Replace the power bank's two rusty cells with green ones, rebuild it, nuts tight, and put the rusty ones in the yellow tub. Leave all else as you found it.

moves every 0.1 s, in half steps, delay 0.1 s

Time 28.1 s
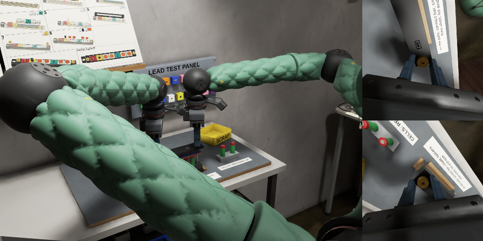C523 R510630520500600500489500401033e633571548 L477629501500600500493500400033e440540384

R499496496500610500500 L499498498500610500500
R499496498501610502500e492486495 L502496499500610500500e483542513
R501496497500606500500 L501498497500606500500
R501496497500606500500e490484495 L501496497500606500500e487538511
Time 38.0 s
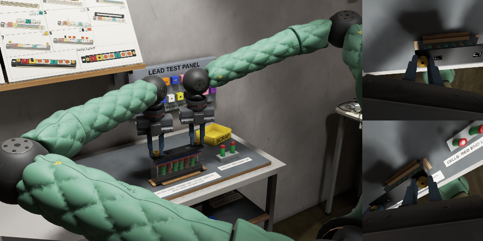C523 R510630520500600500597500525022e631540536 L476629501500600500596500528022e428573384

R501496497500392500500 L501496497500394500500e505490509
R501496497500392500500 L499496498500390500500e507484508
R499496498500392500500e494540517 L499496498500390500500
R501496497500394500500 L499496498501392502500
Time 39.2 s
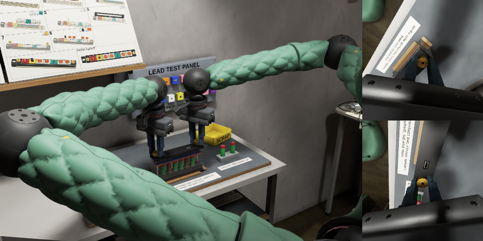C523 R510629520500600500408500540022e633561545 L476629501500600500407500536022e432557383

R501496497500392500500e490530508 L501496497500392500500e512478510
R501496497500392500500 L501496497500392500500
R501496497500392500500e490528506 L501494497501392502500e513478512
R501494497500392500500 L501494497501392502500e516474513
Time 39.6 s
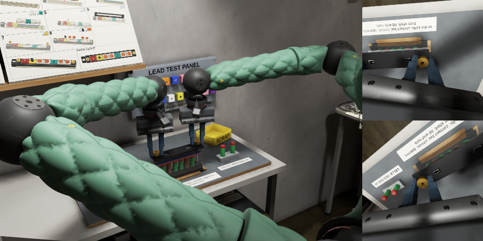C523 R510629520500600500404500471022e633565546 L476629501500600500405500468022e434552383

R501492497500392500500 L501492497500392500500e518472512
R501492497500392500500 L501490497500392500500e518472512
R501490497500392500500 L499490498501392502500e520472514
R501490497500400500500 L501490497501400502500e518474514
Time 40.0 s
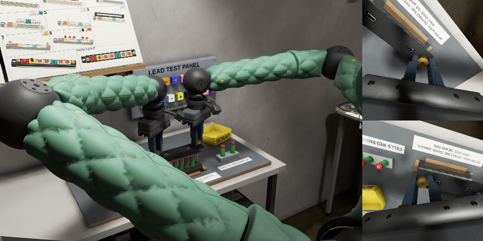C523 R510629520500600500454500411022e633569547 L476629501500600500457500410022e438545383

R501492497500438500500 L501492497500438500500e512488515
R501492497500476500500 L499494498500476500500
hold
hold
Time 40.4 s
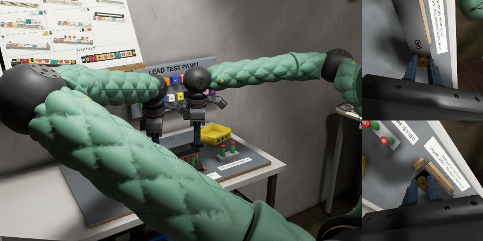C523 R510628520500600500500500400022e633571548 L476628501500600500504500400022e440539383

R501500497500500500500 L501500497
R501502497500500500511 L501502497500500500511
hold
hold
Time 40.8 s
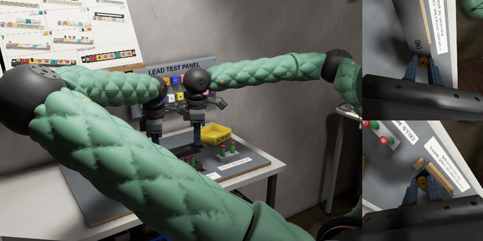C523 R510629520500600500500500400022e633572548 L476629501500600500504500400022e440540384

R501498497 L501498497
R499500498500506500500 L499500498500506500500
R499500498500542500500 L499498498500542500500
R499498498500580500500e490492497 L499496498500580500500e484538508
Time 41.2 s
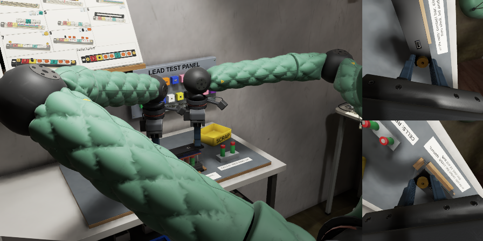C523 R510629520500600500495500400033e633571548 L476629501500600499499499400033e439542384

R501496497500600500500 L501498497500600500500
R500494496500602500500 L501498497500602500500e483544511
R501496497500604500500 L501498497500604500500
R499496498500600500500e490486495 L501496497500602500500e487540509
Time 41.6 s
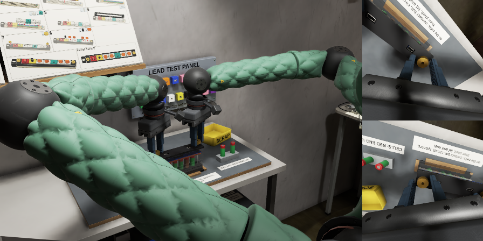C523 R510629519500600500431500428033e633568547 L476629501500600500433500425033e436549383

R499496498500602500500 L501498497500602500500
R501496497500602500500e489484494 L501496497500600500500e489536511
R501498497500604500500 L501498497500604500500
R501496497500604500500e489484494 L501498497500604500500e490536512
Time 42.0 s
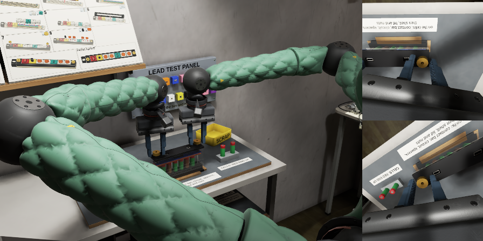C523 R510629520500600500400500495033e633563545 L476629501500600500400500491033e433555383

R501496497500602500500 L499498498500602500500
R502496499500602500500e489484494 L500496500500602500500e492532514
R502496499500604500500 L501498497500604500500
R501496497500604500500e488482492 L501496497500604500500e492532514
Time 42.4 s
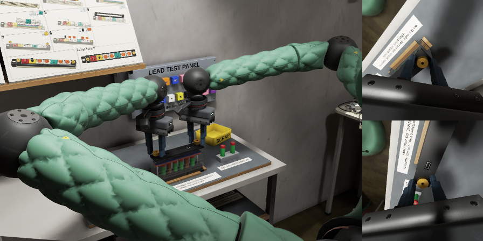C523 R510629520500600500418500557033e633559544 L476629501500600500416500554033e431559383

R499498498500602500500 L501498497500602500500
R499496498500602500500e486480491 L502496499500602500500e496528512
R501498497500602500500 L501500497500602500500
R501496497500596500500 L501496497500596500500e496528512
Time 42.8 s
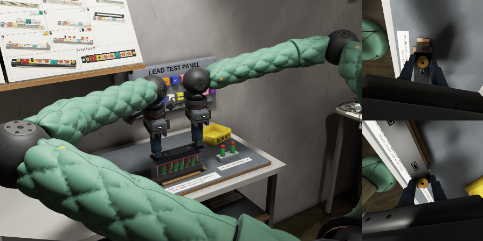C523 R510629520500600500479500598033e633554542 L476629501500600500476500597033e430565383

R501498497500560500500 L501496497500560500500
hold
hold
R502496499500500500487 L502496499500500500487
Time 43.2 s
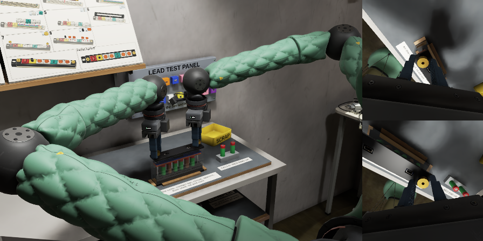C523 R510629519500600500526500597033e632550541 L476629500500600500522500598033e429567383

hold
hold
L501498497
R501498497502492499500 L501498497501492502500
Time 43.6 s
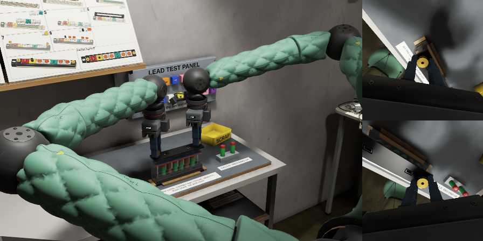C523 R510629520500600500526500597023e633550541 L476629501500600500522500598023e429567384

R501498497502458499495 L501498497501458502500e505494509
R501498497500420500500e491528510 L501498497500420500495
R501498497500402500500 L501498497500402500500
R501498497500396500500 L499498498500398500500e506492510
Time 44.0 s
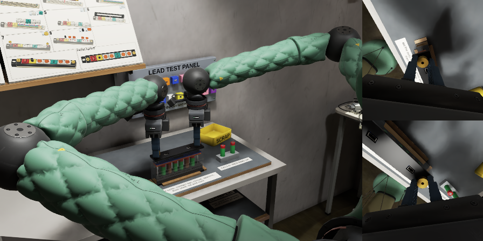C523 R510629520500600500497500600023e633552542 L476629501500600500493500600023e430565383

R501498497498396501500 L499498498500396500500e508486510
R501498497498396501500 L499498498500396500500
R501498497500400500500e491532510 L501498497500400500500e508484510
R501498497500400500500 L501498497500400500500
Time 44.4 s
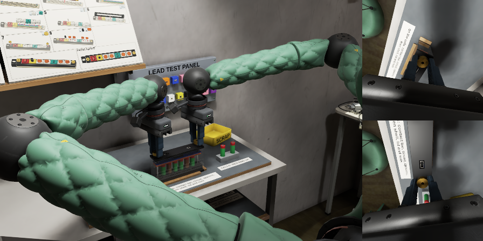C523 R510629520500600500428500569023e633558544 L476629501500600500426500567023e431561383

R501498497500398500500e490530508 L501498497501398502500e511482511
R499498498500396500500 L499498498500396500500
R501496497500396500500e490528508 L499498498500396500500e513480512
R501496497500396500500 L501498497500396500500
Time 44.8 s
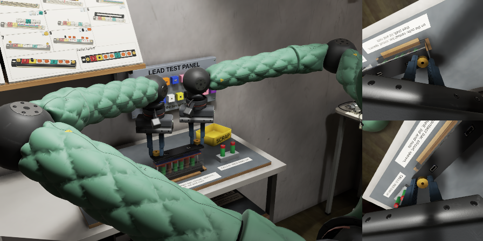C523 R510629520500600500400500503023e633563545 L476629501500600500400500499023e433555383

R501496497500398500500e490526506 L501496497501396502500e515476511
R499494498500400500500 L501494497501398502500
R499494498500398500500 L501494497500398500500e518474512
R501492497500398500500e487524505 L499492498500400500500
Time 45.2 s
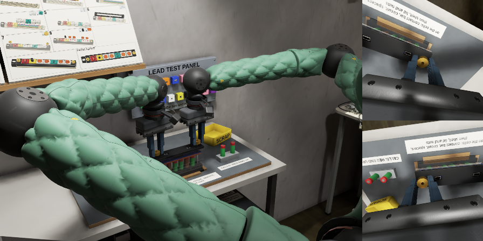C523 R510629520500600500426500433023e633567547 L477629501500600500429500430023e436549383

R501490497500396500500e489520504 L501490497501398502500
R501490497500404500500e489520504 L501490497501404502500
R501492497501438502500 L501492497500438500500
L499494498500478500500
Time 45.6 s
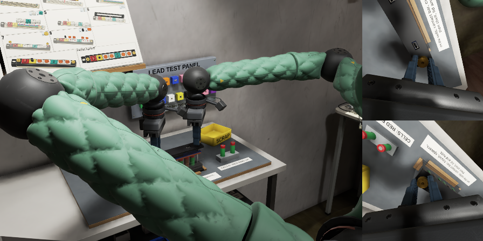C523 R510629520500600500491500400023e633571548 L477629501500600500494500400022e440541383

hold
hold
hold
R501498497 L501498497
R501500497500500500510 L501500497500500500511
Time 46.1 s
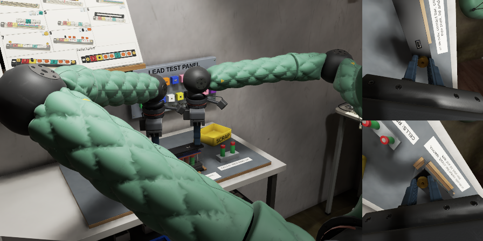C523 R510629520500600500500500400023e633572548 L476629501500600500504500400022e440540383

R501500497 L501500497
hold
hold
R499498498500508500500 L499498498500508500500
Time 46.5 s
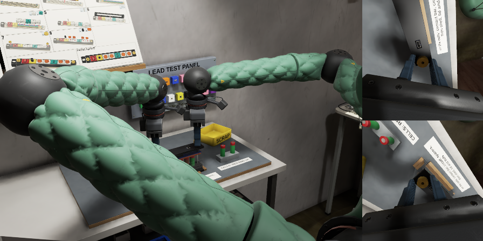C523 R510629520500600500500500400033e633572548 L477629501500600500504500400033e440540384

R499498498500544500500 L499498498500544500500
R501498497500584500500e488490496 L501498497500584500500e482542509
R501498497499604498500 L501498497500604500500
R500496496500606500500 L501498497500608500500e482544509
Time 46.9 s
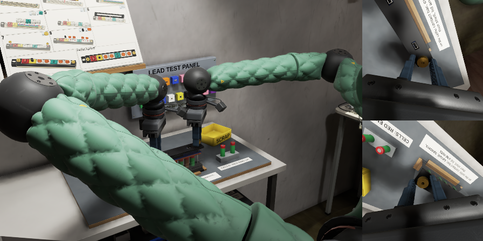C523 R510629520500600500469500405033e633570547 L476629501500600500472499404033e438544383

R499496498500608500500 L501498497500608500500
R499496498500610500500e489484494 L501496497500610500500e485542510
R501496497500608500500 L499498498500608500500e487540509
R501496497500610500500 L499498498500610500500
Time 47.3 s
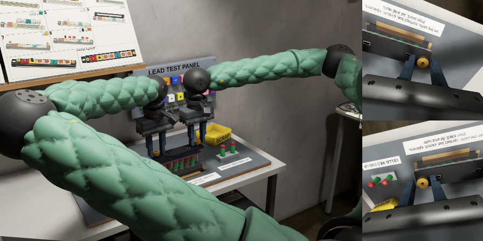C523 R510629520500600500411500455033e633566546 L477629501500600500412500452033e434551383

R501496497500610500500e490486495 L501498497500608500500e490540512
R500498500500610500500 L501498497500610500500
R501496497500608500500e489482494 L501496497500608500500e492534512
R501498497500606500500 L501498497500606500500
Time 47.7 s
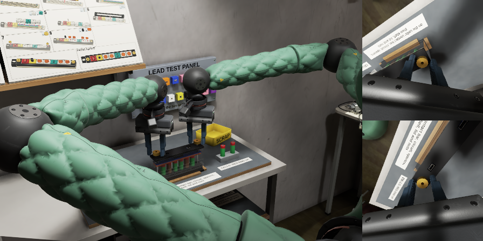C523 R510629520500600500410500543033e633560545 L476629500500600500408500540033e431559383

R501494497500608500500e488480492 L502496499500608500500e494532513
R501498497500608500500 L501498497500608500500
R501496497500610500500e488478490 L501496497500610500500e494530513
R501498497500602500500 L501498497500602500500
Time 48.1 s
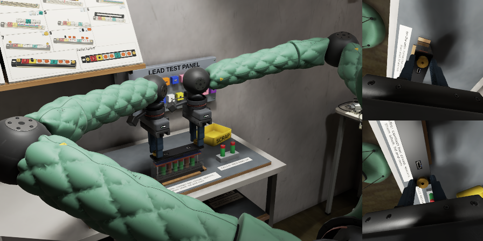C523 R510629520500600500458500591033e633556543 L476629501500600500455500589033e430563383

R499496498500564500500 L502496499500564500500
R501496497500524500500 L501498497500524500500
hold
R502498499500500500487 L502496499500500500487
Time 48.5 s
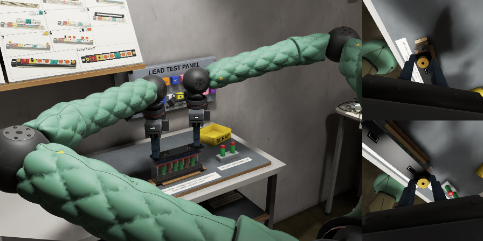C523 R510629519500600500506500600033e633552542 L476629500500600500502500600033e429567383

hold
hold
R501496497502498499494
R501496497502492499500 L501498497501492502500
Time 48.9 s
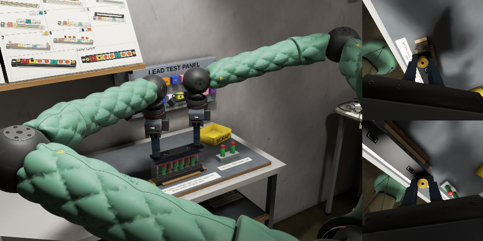C523 R510629520500600499506501600023e633552542 L476629501500600500502500600022e429567383

R501496497500456500500 L501498497501456502496e505494509
R501496497501416502500e491530510 L501498497500416500500
R501496497501396502500 L501498497500394500500
R501496497500392500500e490534512 L501498497500392500500e510482509
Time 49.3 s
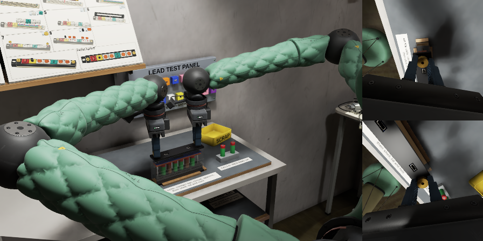C523 R510629520500600500466500594023e633556543 L476629501500600500462500593022e430563383

R501496497500390500500 L499498498500390500500
R501496497500392500500e489534511 L499498498500392500500e511484511
R501496497500390500500 L499498498500390500500
R501496497500392500500e490530508 L501498497501392502500e511482511
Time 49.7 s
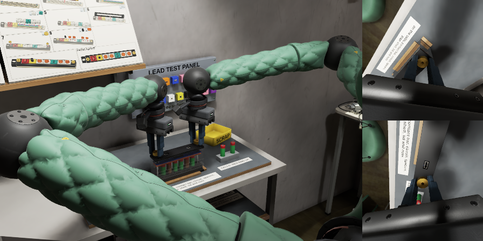C523 R510629520500600500408500540023e633562545 L476629501500600500407500536022e432558383

R501496497500392500500 L501498497501392502500e513478512
R501496497500394500500 L501498497500394500500
R499496498500390500500e488530509 L499496498500392500500e513478512
R499496498500392500500 L499494498500392500500
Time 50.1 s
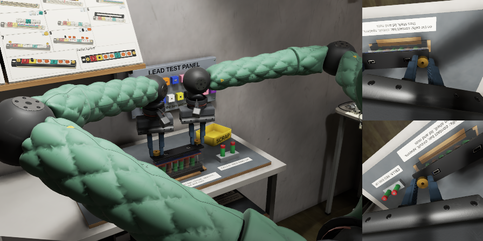C523 R510629519500600500404500472023e633565546 L477629501500600500405500468022e434553383

R501494497500394500500 L501494497501392502500e518472512
R501494497500390500500e491526505 L501494497501390502500
R501494497500392500500 L501492497502392499500
R501494497502398499500 L501492497502398499500e518476512
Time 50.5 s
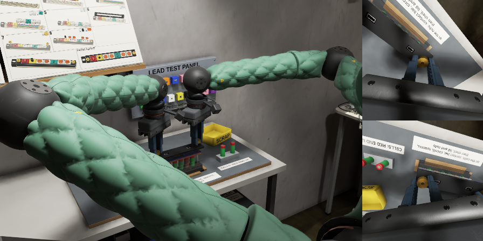C523 R510628520500600500462500407023e633570548 L476628501499600500466499406022e438544383

R499496498502436499500 L499494498500436500500
R499496498500476500500 L499496498500478500500
L501498497500496500500
L501496497
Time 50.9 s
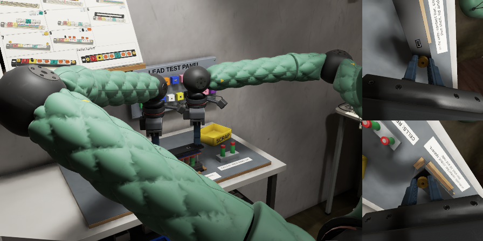C523 R510628520500600500500500400023e633572548 L476628501500600500504500400022e440540383

hold
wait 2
R500496496
hold
hold
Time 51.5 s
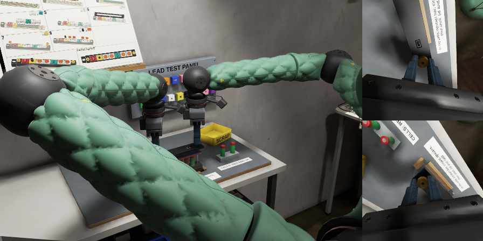C523 R510628520500600500500500400023e633572548 L477628501500600500504500400022e440540383

R503474497500504500500 L499476496500506500500
R506456498500512500500e499482496 L497458493500514500500
R516456498500530500500 L492456486502532499500
R526472501500548500500 L488472479500554500500e485520489
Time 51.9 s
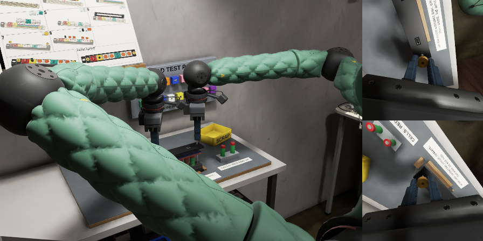C523 R511623520500600500494500400023e634570547 L476623500500600500496500400022e440539382

R537496503500568500500 L479494474500574500500e477536485
R545516506500584500500 L477508473500586500500e472544483
R552528506500592500500 L475520469500592500500e468554483
R552532506500594500500 L474524467500594500500e469554482
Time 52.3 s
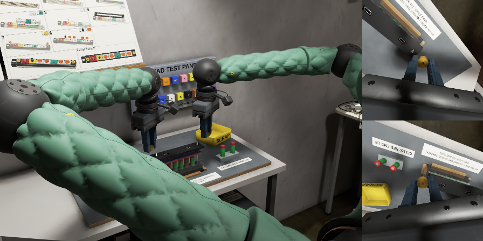C523 R519624521500600500443500418023e641567547 L471622495500600500443500418022e435544376

R551534504500592500500 L477526468500594500500e472552483
R551534504500594500500 L477524468500594500500e475550484
R551534504500596500500 L474526467498594501500e476548481
R551532504500594500500 L477528468498594501500e478546483
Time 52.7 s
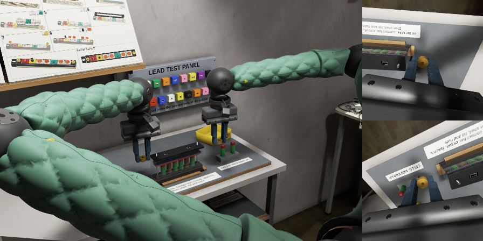C523 R530631522500600500404500472023e653568547 L466628488500600500404500473022e429553369

R553534505500596500500 L475526469500596500500e479546478
R553534505498594501500 L475526469500596500500e481544477
R550534502500592500500 L477530468500594500500e482542477
R549534505499592498500 L477538468500592500500e483546479
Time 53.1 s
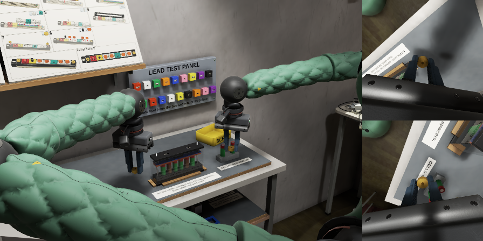C523 R542640524500600500413500548023e666570546 L460636481500600500413500549022e424564361

R545532504499584498500 L478550472500584500500e484550487
R537534503500570500500 L480560476500572500500e486548491
R524538501500544500500 L488560485500544500500e491540504
R513544501500524500500 L495556491501520502500e494532507
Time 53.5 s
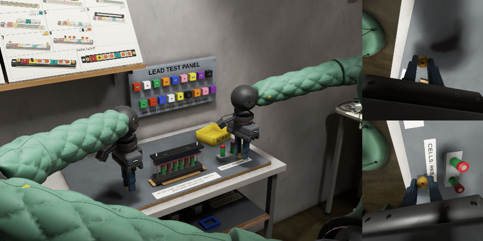C523 R550647525500600500445500583023e672572545 L457646477500600500446500584022e421570357

R504536499 L499540496501506502500
R501522497 L501522497
R501508497 L501508497
R501500497500502500510 L501500497500500500511
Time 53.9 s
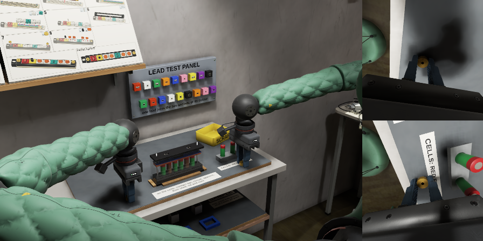C523 R550655525500600500450500587023e673576546 L456654476499600500450500587022e420575357

hold
hold
hold
R501494497 L499494498
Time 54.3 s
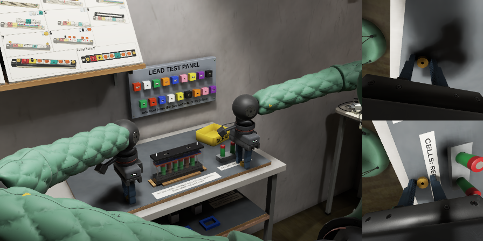C523 R551655525500600500451500587033e673576546 L456655476500600500450500587033e420575357

R501480497 L501478497
R501466497 L501456497
R501462497e493484498 L501430497e505476502
R499466498 L502414499e508468503
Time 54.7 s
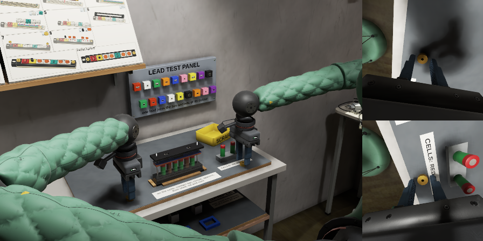C523 R551650525500600500451500587033e674575546 L456649476500600500450500587033e421574356

R499478498 L512412508e510468515
L524424519e512472532
L542440537e516472554
L556456551e519478572
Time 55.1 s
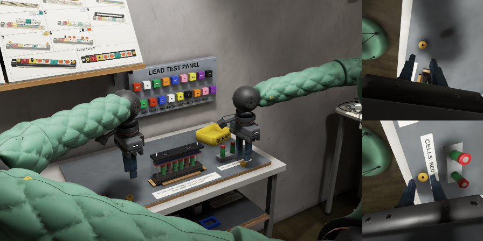C523 R551647525500600500451500587033e674572545 L460631479499600500450500587033e423566357

R502498499 L568468560e524482585
L571474563502500499522e527484588
L574474564e531486591
L572474564e535486591
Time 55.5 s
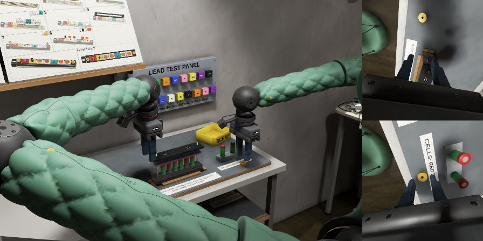C523 R551647525500600500451500587033e674572545 L474625492500600500450500587050e428560372

L571476563500500500500
L567478558
L554488546
L542502535e523506555
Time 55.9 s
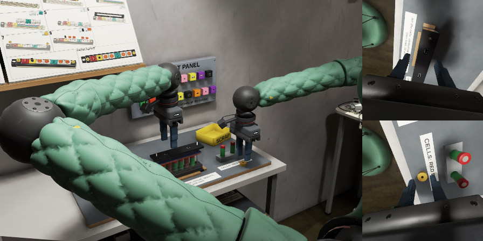C523 R551647525500600500451500587033e674572545 L490621507500600500450500587055e436556392

L522516519e514510537
L511524506e506518526
L504518499e502518516
L501506497
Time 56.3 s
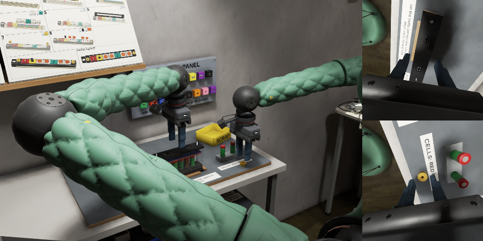C523 R551647525500600500451500587033e674572545 L493625510500600500450500587055e438557396

hold
hold
L501510497
L501526497
L499530498500502500500
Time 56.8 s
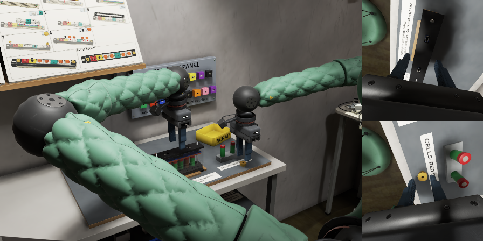C523 R551647525500600500451500587033e674572545 L493626510500600500450500587055e438557397

L499526498
L501524497
L500524496
L499522496e501516513
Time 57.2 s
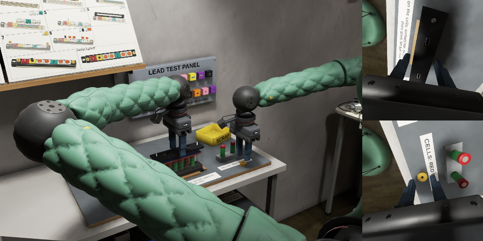C523 R551647525500600500451500587033e674572545 L493633510500600500451500587055e437561398

L499520498e501516513
L501512497e503512514
hold
hold
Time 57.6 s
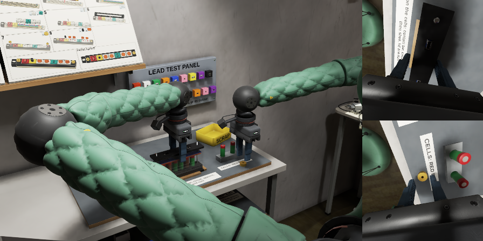C523 R551647525500600500451500587033e674572545 L493638510500600500451500587055e437562398

L499496498500500500483
L499496498
hold
hold
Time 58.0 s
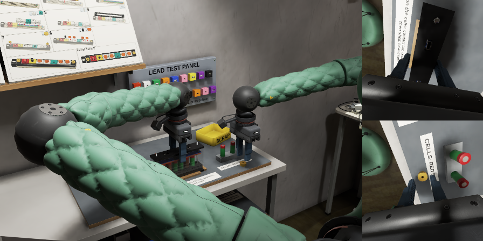C523 R551647525500600500451500587033e674572545 L493638510500600500451500587044e437562398

L499494496
L499484496
L501470497502500499496
L501452497
